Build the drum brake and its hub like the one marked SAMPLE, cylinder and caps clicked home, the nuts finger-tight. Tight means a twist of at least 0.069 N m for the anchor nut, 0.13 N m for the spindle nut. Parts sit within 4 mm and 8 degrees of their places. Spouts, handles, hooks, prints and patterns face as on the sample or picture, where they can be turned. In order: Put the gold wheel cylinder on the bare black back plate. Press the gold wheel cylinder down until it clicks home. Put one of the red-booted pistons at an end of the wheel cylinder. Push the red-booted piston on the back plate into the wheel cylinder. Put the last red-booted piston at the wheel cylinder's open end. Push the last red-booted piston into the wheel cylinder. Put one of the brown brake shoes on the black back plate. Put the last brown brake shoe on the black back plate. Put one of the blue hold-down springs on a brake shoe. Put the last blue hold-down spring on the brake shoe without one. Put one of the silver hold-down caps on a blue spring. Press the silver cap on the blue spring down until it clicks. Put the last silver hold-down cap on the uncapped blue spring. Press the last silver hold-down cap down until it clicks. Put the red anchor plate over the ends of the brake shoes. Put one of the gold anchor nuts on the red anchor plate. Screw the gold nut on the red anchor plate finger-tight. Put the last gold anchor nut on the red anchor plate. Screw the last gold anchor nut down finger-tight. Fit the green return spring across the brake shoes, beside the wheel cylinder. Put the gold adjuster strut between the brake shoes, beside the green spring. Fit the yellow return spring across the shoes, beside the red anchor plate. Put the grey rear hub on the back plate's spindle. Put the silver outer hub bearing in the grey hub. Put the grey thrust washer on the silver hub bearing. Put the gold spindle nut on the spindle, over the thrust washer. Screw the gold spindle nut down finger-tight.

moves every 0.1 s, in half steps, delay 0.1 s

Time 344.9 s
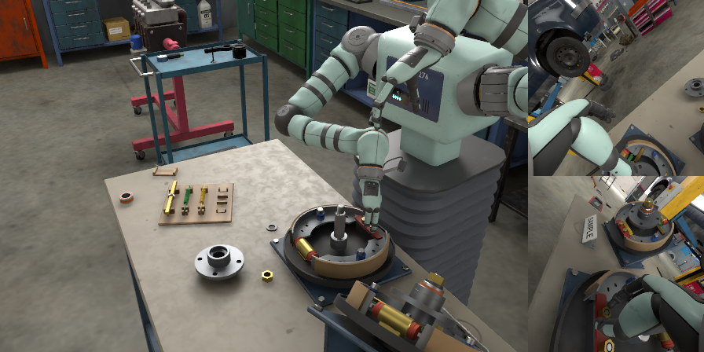C531 R562680491500600500480500402012t521522605i518556606m505536562e516642568 L554582438500600500584500554081t513510603i518411604m503410605e638570431

R500500503500488500500
R500498503500494500500
hold
hold
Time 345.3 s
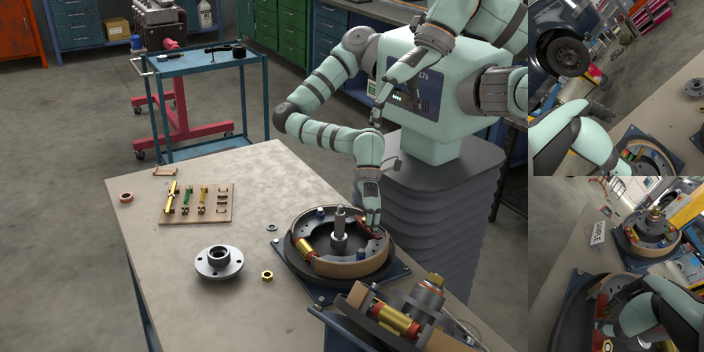C531 R562681491500600500488500401011t521522605i517556605m505536562e514640569 L554582438500600500584500554081t513510603i518411604m503410605e638570431

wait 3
Ri499500500
hold
Ri499499499
hold
hold
Rt500501500i501501500
Ri501501501
hold
hold
Rt500506500i500494500
Rt501519497
Ri499480492
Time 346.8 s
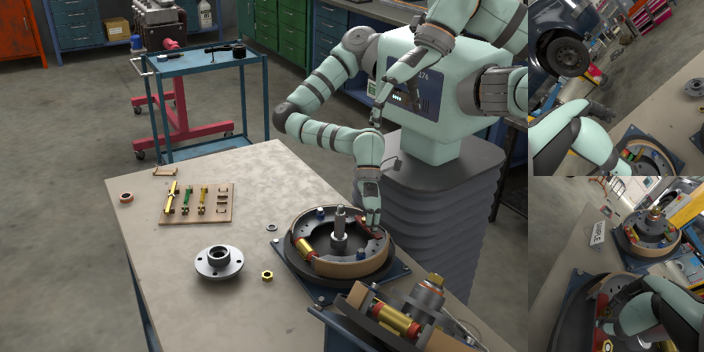C531 R562681490500600500488500401006t521525605i518553606m505536562e514640569 L554582438500600500584500554081t513510603i518411604m503410605e638570431

Rt501520494i499480491
R500498500t500529488
Rt500532485i498481491
Rt501532485
Rt503531485i497480490
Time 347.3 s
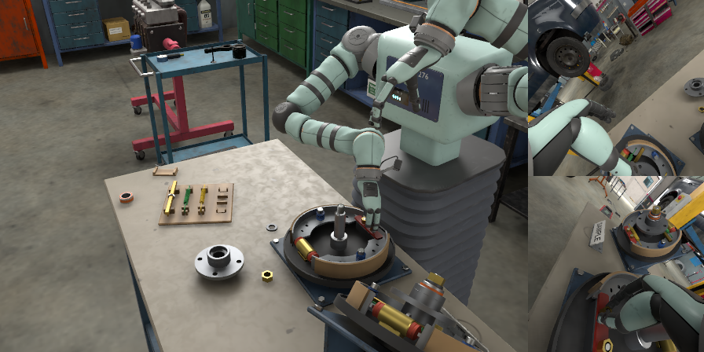C531 R562681491500600500488500401000t521530605i519550605m505536562e514640569 L554582438500600500584500554081t513510603i518411604m503410605e638570431

Rt505530485
Rt506530485
hold
hold
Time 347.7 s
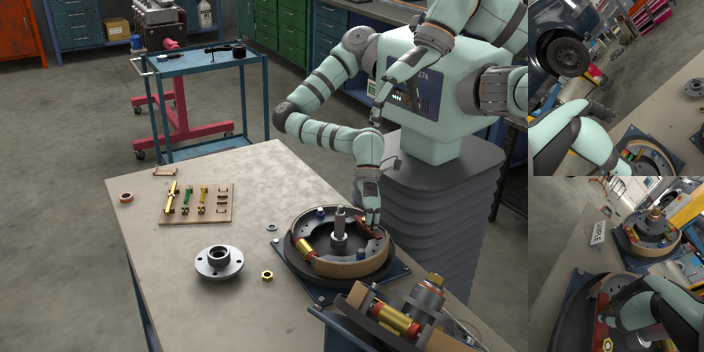C531 R562681491500600500489500401000t522531605i519550605m505536562e514640569 L554582438500600500584500554081t513510603i518411604m503410605e638570431

R503498500498516499500
R502498501498532499500e516514489
R502498501500538500500
R502498501499540502500
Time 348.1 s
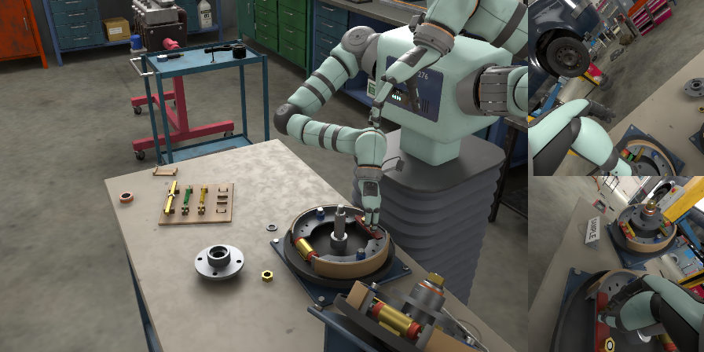C531 R562681491500600500478500403000t522531605i519551605m505536562e515641568 L554582439500600500584500554081t513510603i518411604m503410605e638570431

R502498501499540502500
R502498501500538500500
R500498500500524500500
R498498499499510502500
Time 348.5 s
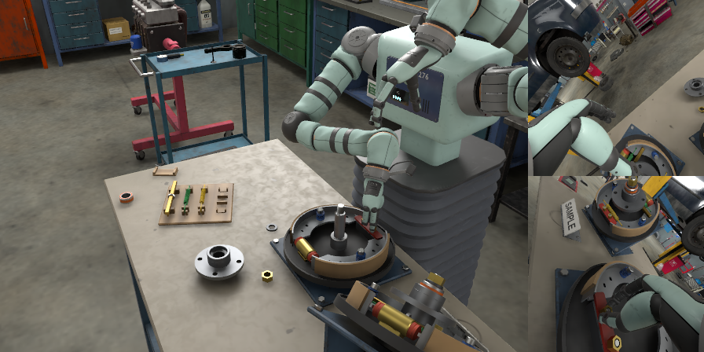C531 R562681492501600500452501413000t519531605i519551605m505536562e522647565 L554582438500600500584500554081t513510603i518411604m503410605e638570431

hold
hold
Rt507514494i499494498
Rt509486498i500507500
Rt515485496i501509499
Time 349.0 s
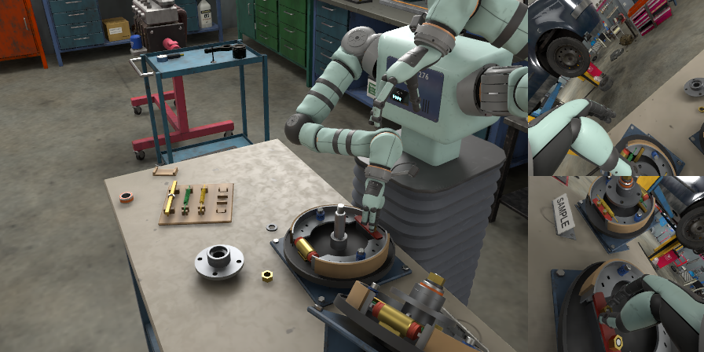C531 R562681492500600500448500414001t520530605i519551605m505536562e523647565 L554582438500600500584500554081t513510603i518411604m503410605e638570431

Rt516485495i501511499
Rt501492499i500502500
Rt491502502i499497501
Rt488506503i498495501
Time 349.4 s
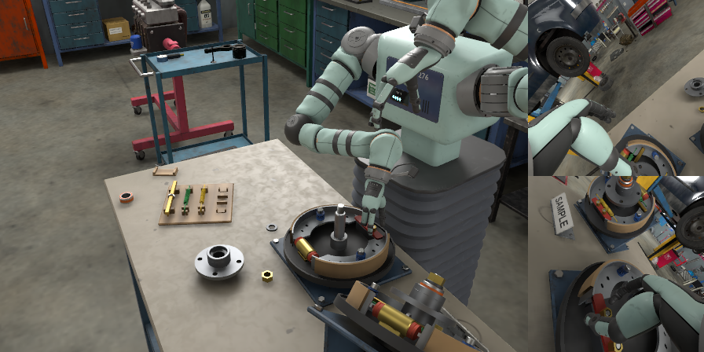C531 R562681491500600500448500415021t534515601i520561605m505536562e523648565 L554582438500600500584500554081t513510603i518411604m503410605e638570431

Rt491506502
Rt495504501i499498500
hold
hold
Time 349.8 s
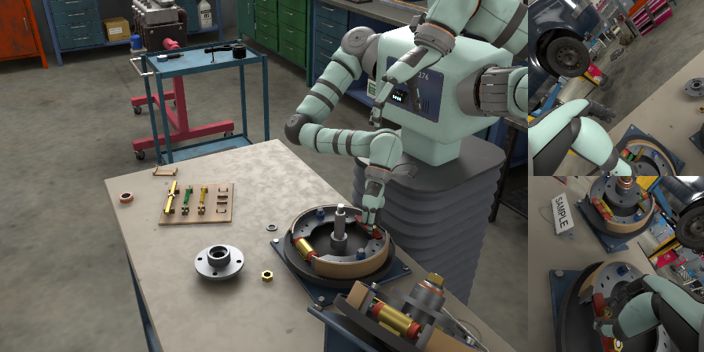C531 R562681491500600500448500415013t522520604i518556606m505536562e523648565 L554582438500600500584500554081t513510603i518411604m503410605e638570431

hold
R500498503500496500500
R500498503500490500500
R500496503500484500500
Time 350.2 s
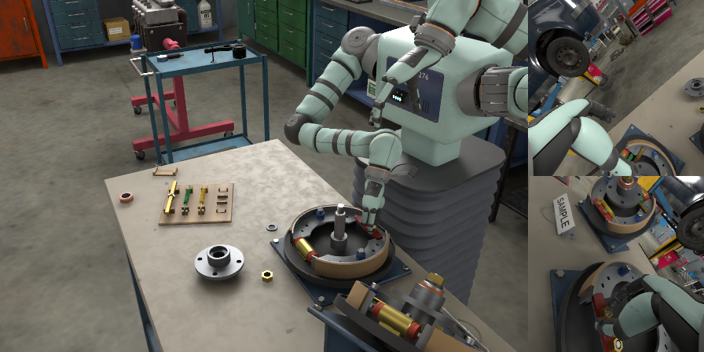C531 R562681491500600500450500414011t521522605i518555605m505536562e522647565 L554582438500600500584500554081t513510603i518411604m503410605e638570431

R499496502500478500500
R499496502500476500500
R499498502500478500500
R499498502500484500500
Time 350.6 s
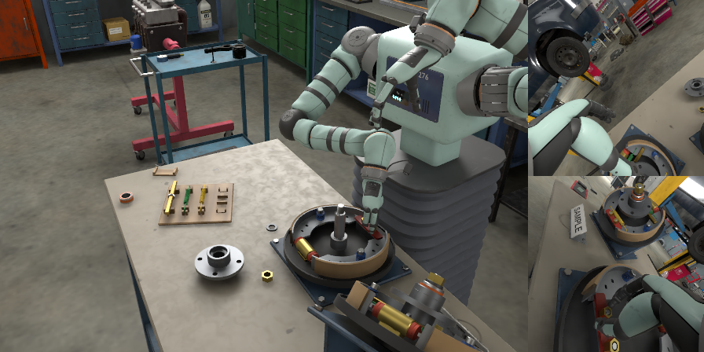C531 R562681491500600500462500407011t521522605i518555605m505536562e519644566 L554582438500600500584500554081t513510603i518411604m503410605e638570431

R502496501500490500500
R500496503500494500500
hold
hold
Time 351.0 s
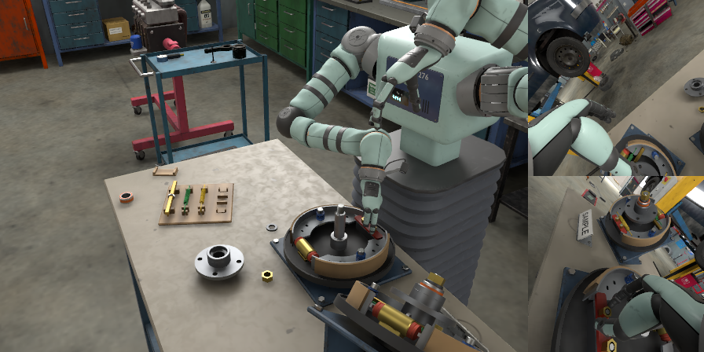C531 R562681491499600500471500404011t521522605i518555605m505536562e517643567 L554582438500600500584500554081t513510603i518411604m503410605e638570431

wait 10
Rt500515498i500487498
Rt500520496i499480492
Rt501518496i499481491
Rt500526491i498481490
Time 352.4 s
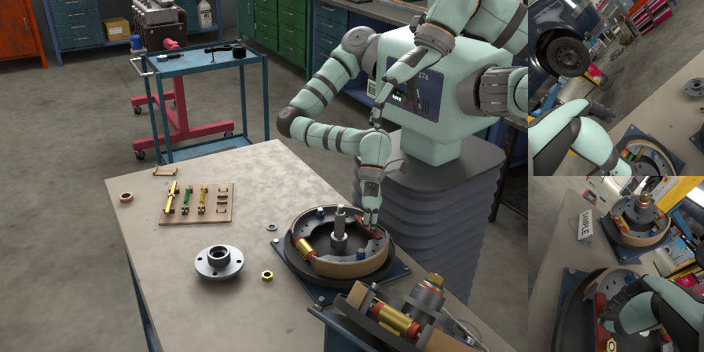C531 R562681491500600500471500404002t521528605i518549605m505536562e517643567 L554582438500600500584500554081t513510603i518411604m503410605e638570431

Rt500530488
Rt499532485
Rt500531485i496481490
Rt502530485i496480489
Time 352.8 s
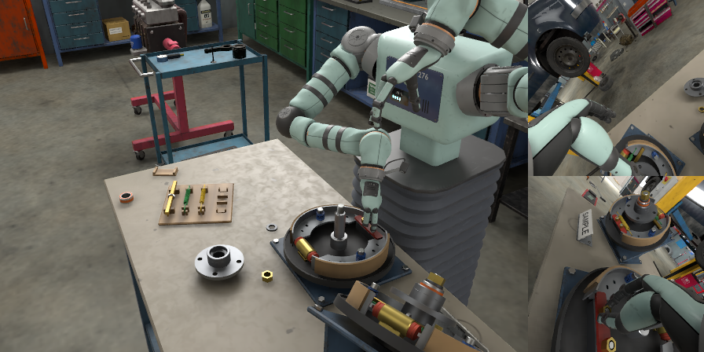C531 R562681491500600501471500404000t520530605i521550605m505536562e517643567 L554582438500600500584500554081t513510603i518411604m503410605e638570431

Rt504529486
R500498500
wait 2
R500498500498518499500e509504494
R502498501498534499500
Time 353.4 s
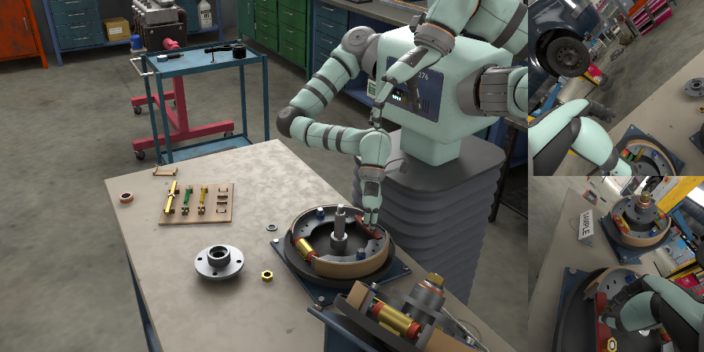C531 R562681491500600501471500404000t521530605i518550604m505536562e517643567 L554582438500600500584500554081t513510603i518411604m503410605e638570431

R502498501499538502500
R500498503499540502500
R500498503499540502500
R499498502499536502500
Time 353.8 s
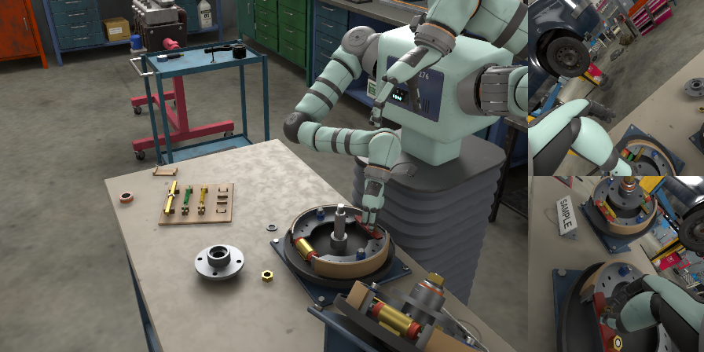C531 R562681492500600500447500415000t518531605i518551604m505536562e523647565 L555582438500600500584500554081t513510603i518411604m503410605e638570431

R499498502499524502500
hold
hold
hold
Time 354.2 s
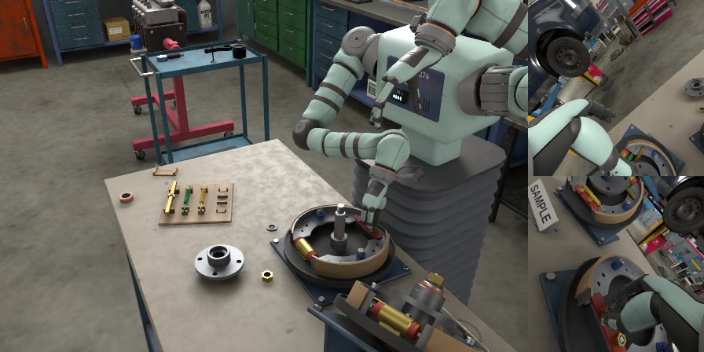C531 R562681492500600500434500425000t516531605i518551604m505536562e528651564 L555582438500600500584500554081t513510603i518411604m503410605e638570431

Rt508512495i499493497
Rt513484498i501510499
Rt515485497i501510499
Rt515485495i502510498
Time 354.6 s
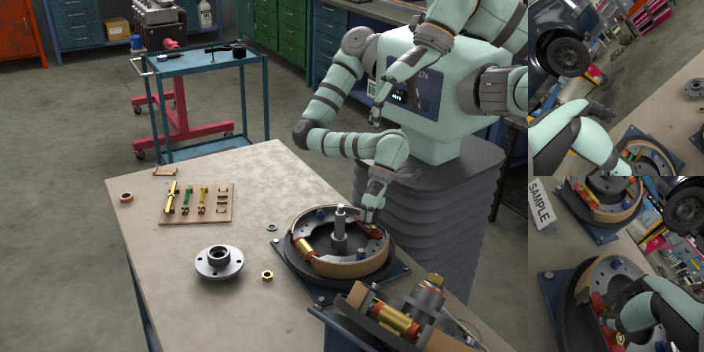C531 R562681492500600500434500425003t521528605i518552604m505536562e528652564 L554582439500600500584500554081t513510603i518411604m503410605e638570431

Rt500493499i500503501
Rt491502502i499497502
Rt489506503i499494502
Rt492506502i499496501
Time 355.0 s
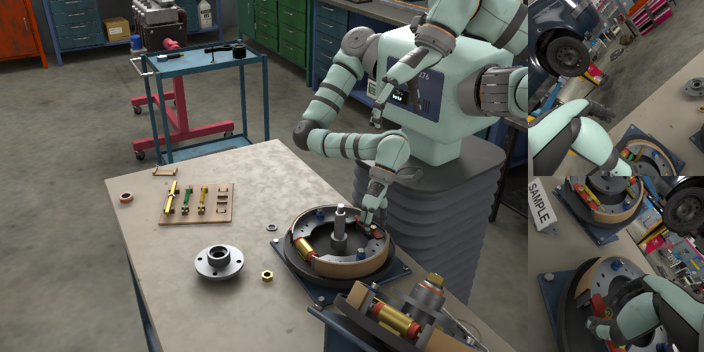C531 R562681491500600500433500425020t529515603i518560604m505536562e528652564 L554582438500600500584500554081t513510603i518411604m503410605e638570431

Rt496504501
hold
Ri500499500
hold
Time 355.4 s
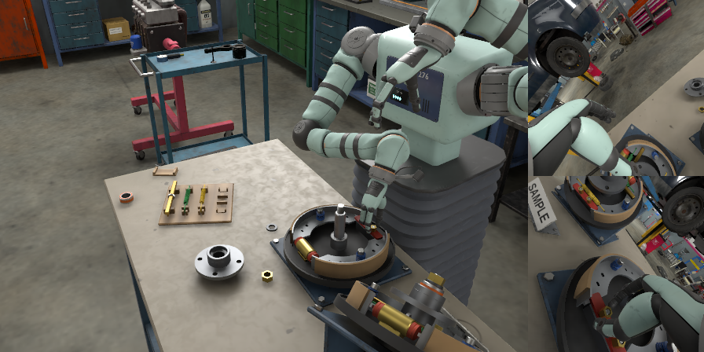C531 R562681491500600500433500425012t521521605i517556605m505536562e528652564 L554582438500600500584500554081t513510603i518411604m503410605e638570431

R500494503
R499482504e496494495
R498470506500498500500e495492494
R496476512500490500500e485490504
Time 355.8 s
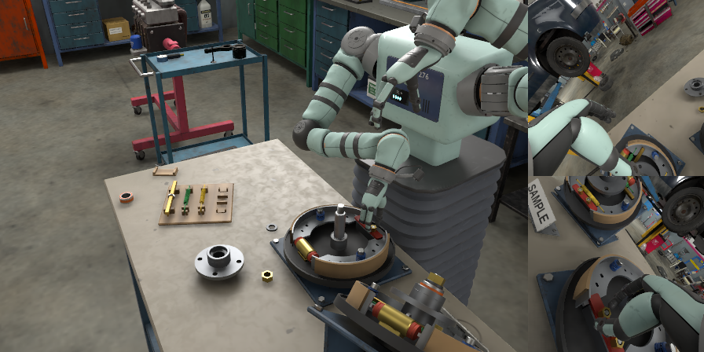C531 R562679491500600500433499425011t521521605i517555605m505536562e528651563 L554582438500600500584500554081t513510603i518411604m503410605e638570431

R492486517500480500500
R488492523500472500500
R487496528500466500500
R487498528500466500500
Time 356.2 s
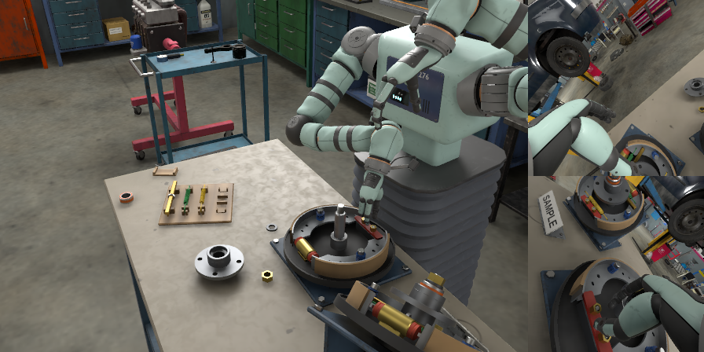C531 R560676494500600500444499417011t521521605i517555605m505536562e522648567 L554582438500600500584500554081t513510603i518411604m503410605e638570431

R488500523500472500500
R492506517501482498500
R497510510501490498500
R501516506
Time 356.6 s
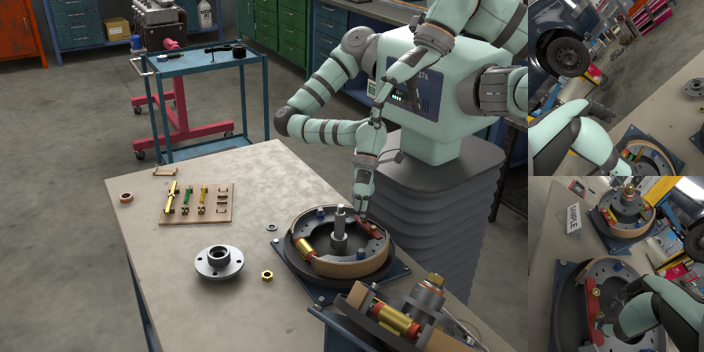C531 R558677499500600500462500407011t521521605i517555605m505536562e515645574 L554582438500600500584500554081t513510603i518411604m503410605e638570431

R500518503
R500510503
R500502503
hold
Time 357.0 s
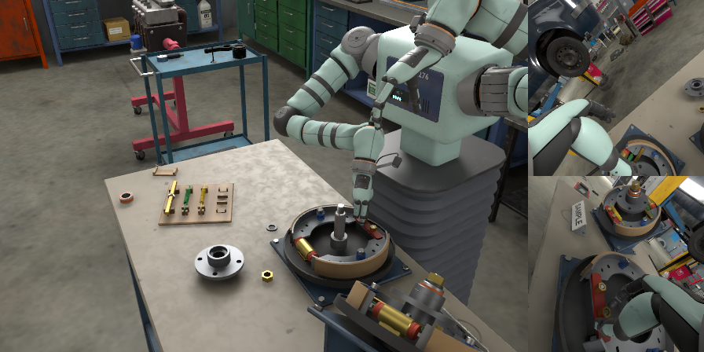C531 R558681499500600500464500407011t521521605i517555605m505536562e515646576 L554582438500600500584500554081t513510603i518411604m503410605e638570431

hold
hold
R502496504
hold
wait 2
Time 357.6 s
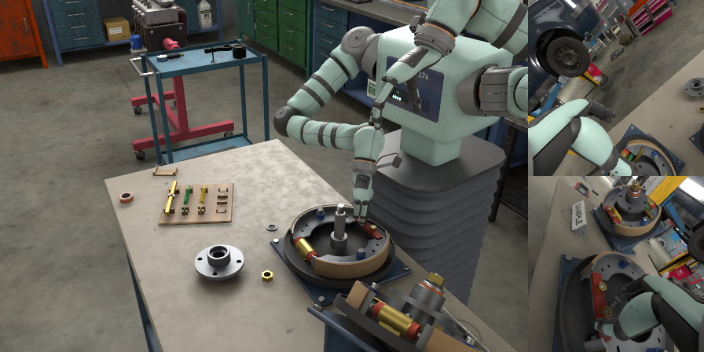C531 R558681500500600500464500407011t521521605i517555605m505536562e515646576 L554582438500600500584500554081t513510603i518411604m503410605e638570431

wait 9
Rt500516498i500486497
Rt501520496i500480492
Ri499481491
Rt501525491i498481490
Rt499531487
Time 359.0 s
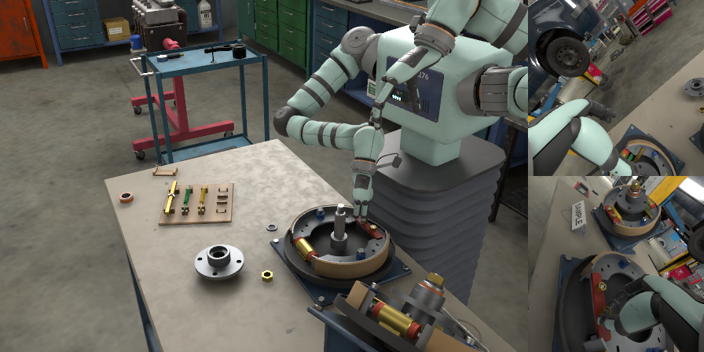C531 R558681500500600500464500407002t521528605i518549604m505536562e515646576 L554582438500600500584500554081t513510603i518411604m503410605e638570431

Rt500532485
Rt502531485i499481489
Rt504529486i499479489
Rt506529486
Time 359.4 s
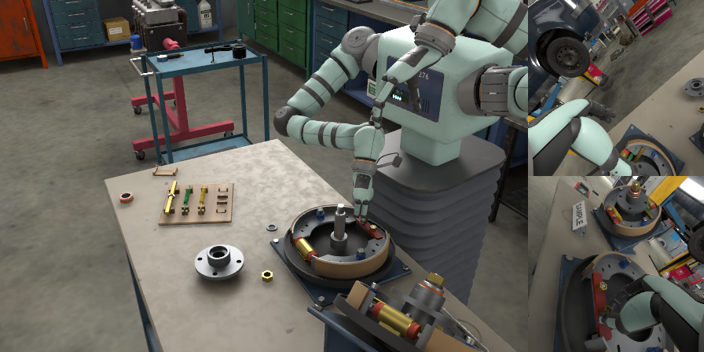C531 R558681500500600500464500407000t520530605i518550604m505536562e515646576 L554582438500600500584500554081t513510603i518411604m503410605e638570431

hold
hold
R503496500499516502500
R502496501499532502500
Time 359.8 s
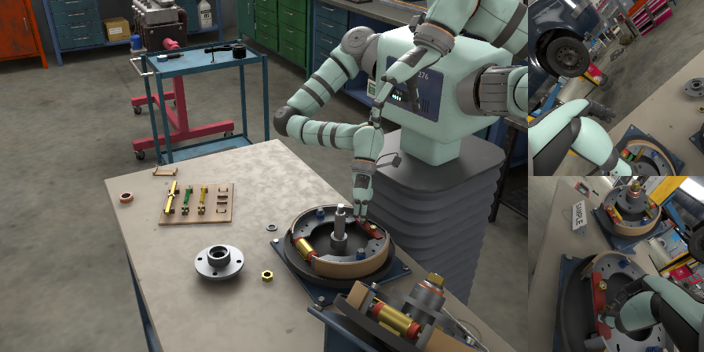C531 R558681500500600500464500407000t523531605i518550604m505536562e515646576 L554582438500600500584500554081t513510603i518411604m503410605e638570431

R502498501500538500500
R503498500500540500500e538528483
R502496501499540502500
R502498501499538502500
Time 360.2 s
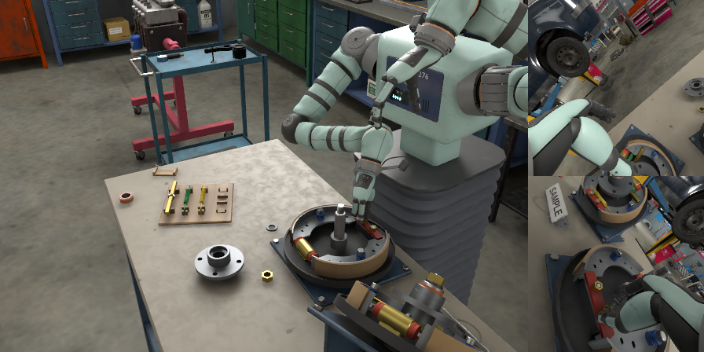C531 R558681500500600500445501417000t522530605i518550604m505536562e522652573 L554582438500600500584500554081t513510603i518411604m503410605e638570431

R500498500500524500500
hold
hold
R499498502499502502500t506513494i499493496
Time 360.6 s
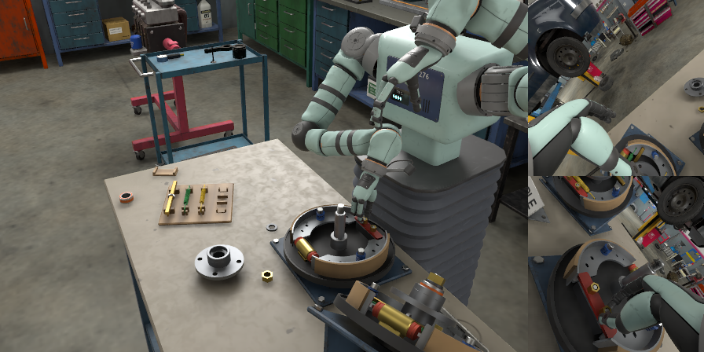C531 R558681500500600501429501430001t519530605i519550604m505536562e528656572 L555582438500600500584500554081t513510603i518411604m503410605e638570431

Rt509485498i500510499
Rt514485496
R500496500t515484495i499510498
Rt501493500i500503501
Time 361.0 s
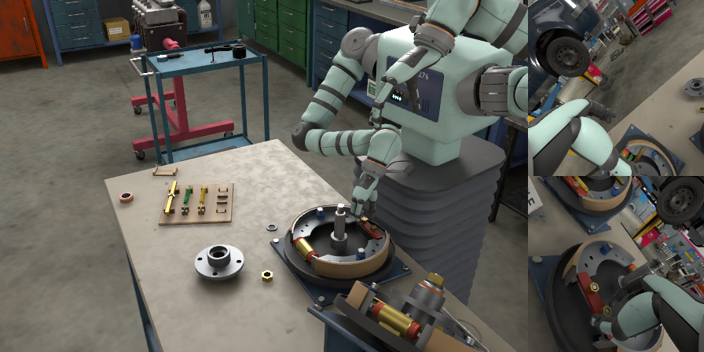C531 R558681500500600500428500430016t530519603i518558603m505536562e528657572 L554582438500600500584500554081t513510603i518411604m503410605e638570431

Rt491502502i500498502
Rt489507503i500494502
Rt492507502i500496502
hold
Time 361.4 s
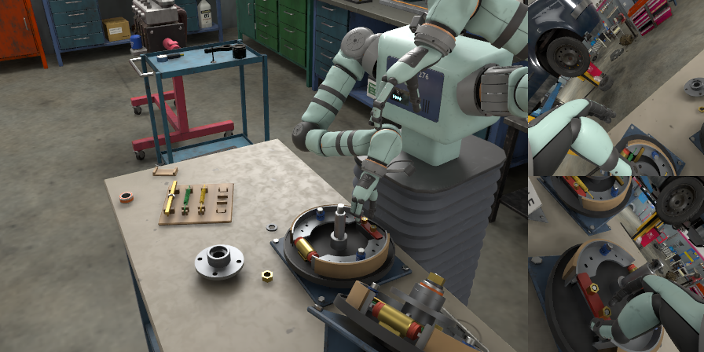C531 R558681500500600500428500430015t524519604i518557605m505536562e528657572 L554582438500600500584500554081t513510603i518411604m503410605e638570431

Ri500499500
Rt499501500
hold
R500494503t491499499i496502500
R500480503i496503501
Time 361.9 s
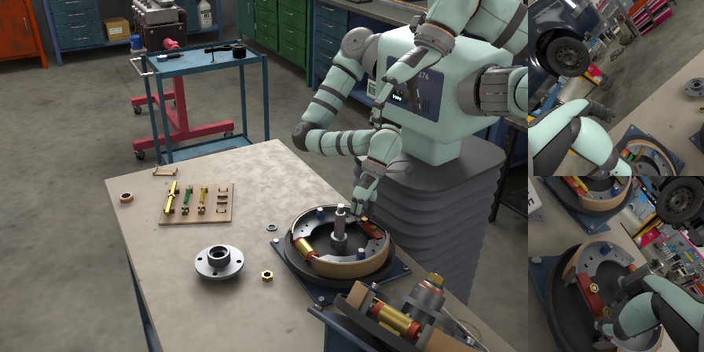C531 R558681500500600500428500430011t521522605i518556605m505536562e528657572 L554582438500600500584500554081t513510603i518411604m503410605e638570431

R496466505
R470464517494506501500i498501500e484496515
R438468529490510500500
R414478535487512500500
